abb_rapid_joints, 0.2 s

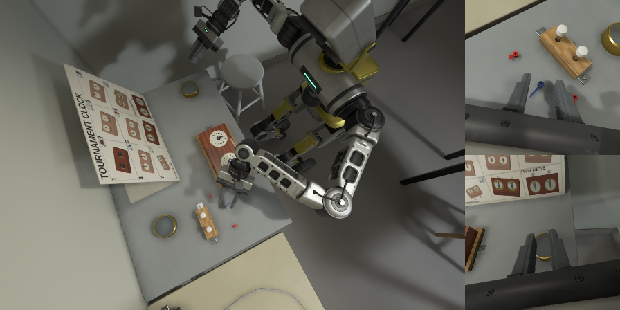R joints 112 88 -89 134 -108 62 42, 444 -297 953, 81 15 -57, 18 -98 0, 19. L joints 88 38 -84 101 -135 102 95, 560 236 852, 54 45 -71, 64 -77 0, 34. Torso joints 224. Base. Camera 595 317 1578, -17 -29 -94, -89 45 2
T_ROB_R: MoveAbsJ [111.6,88.3,-88.8,133.6,-107.7,61.8,41.6], vmax, fine, tool0;
T_ROB_R: g_MoveTo 19.4;
T_ROB_L: MoveAbsJ [88.3,37.8,-83.7,100.5,-135.2,102.4,95.0], vmax, fine, tool0;
T_ROB_L: g_MoveTo 34.3;
Set_torso [223.8];
Set_base [0.0,0.0,0.0];

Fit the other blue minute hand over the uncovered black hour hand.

T_ROB_L: MoveAbsJ [86.7,37.6,-84.7,99.2,-136.9,100.3,94.8], vmax, fine, tool0;
Set_base [-0.1,0.0,0.0];
